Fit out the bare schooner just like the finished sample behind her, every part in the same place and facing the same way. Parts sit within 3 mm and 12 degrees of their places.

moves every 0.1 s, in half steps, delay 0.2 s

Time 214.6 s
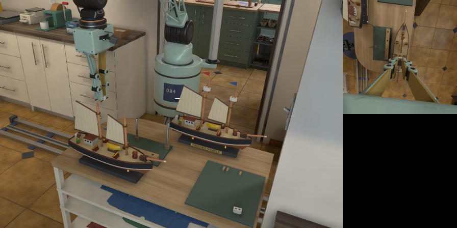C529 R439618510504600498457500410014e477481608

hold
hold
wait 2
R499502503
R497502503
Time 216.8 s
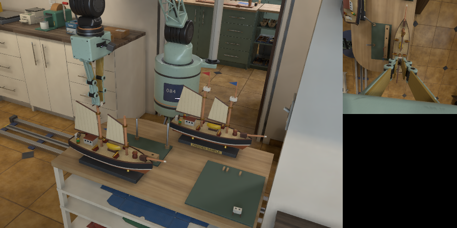C529 R437625511503600499457500410014e475482606

R502506499
hold
hold
R500502500500498500510
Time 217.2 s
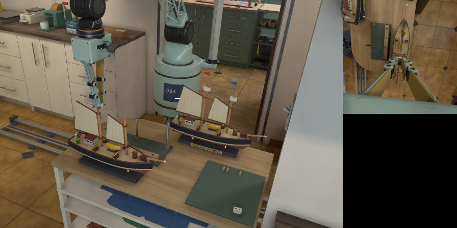C529 R437627511503600498457500410014e475483606

hold
hold
hold
hold
hold
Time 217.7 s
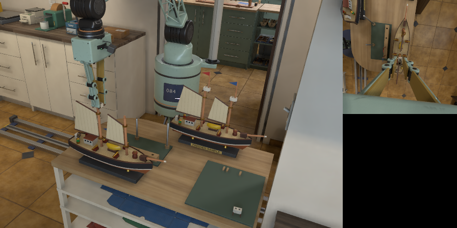C529 R437627511503600499458500409024e475483606

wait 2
R500474500500500500506
R503450497
R527446487
R556466473
R580492461
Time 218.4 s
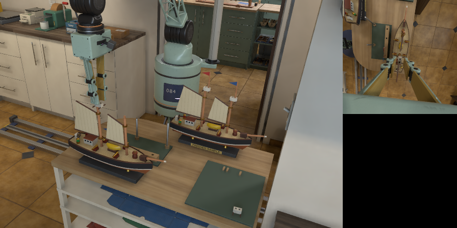C529 R437621511503600498458500409030e476481608

R592510454
R597526451502498499500
R598532452
R594536454499498498500
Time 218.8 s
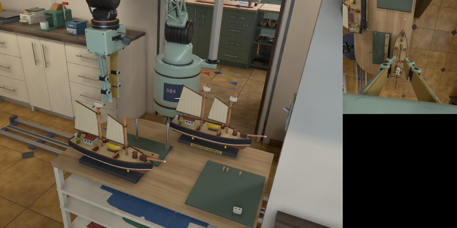C529 R456619502502600499458500409030e487482602

R592538452497496499500
R592540452497496499500
R594540454
R593542456497496499500
